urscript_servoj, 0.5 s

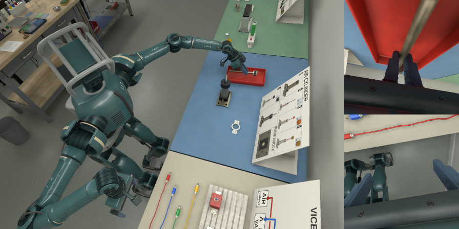R joints 157 87 -132 125 -73 109 -140, 304 -373 1045, 0 0 -100, 0 -100 0, 110. L joints 92 53 -111 45 -61 40 159, 666 529 908, 62 -4 -78, 6 100 -1, 11. Torso joints 354. Base. Camera 630 -493 1844, -28 53 -80, 95 29 -14
servoj([2.7458, 1.5227, -2.3085, 2.1847, -1.2710, 1.8969, -2.4498]) # right
rq_move(0) # right
servoj([1.6134, 0.9309, -1.9444, 0.7860, -1.0720, 0.7033, 2.7772]) # left
rq_move(229) # left
set_torso([0.354])
set_base([0.000, 0.000, 0.0000])

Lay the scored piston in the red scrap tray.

servoj([1.5538, 0.9255, -1.9368, 0.7814, -1.0558, 0.6527, 2.7669]) # left
rq_move(254) # left
